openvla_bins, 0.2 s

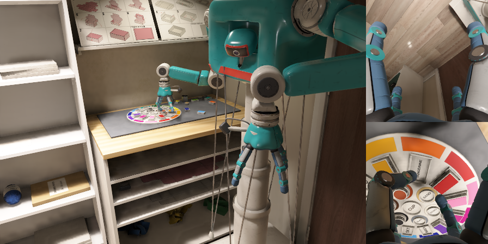R -96 -77 1589, 3 93 35, -90 19 -40, 42, tips 0 -28 123, 95 0 110, 0 27 123, -92 0 112. L 183 120 665, 4 94 35, -44 -30 85, 126, tips 0 73 123, 73 0 123, 0 -73 123, -73 0 123. Base. Camera 550, -4 -94 -35

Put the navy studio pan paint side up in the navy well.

160 116 158 129 143 134 86 128 128 128 130 128 127 128 129 128 128 128 128 128 128 128 128 128 128 255 128 128 128 128 128 128 128 128 128 128 128 128 128 128 128
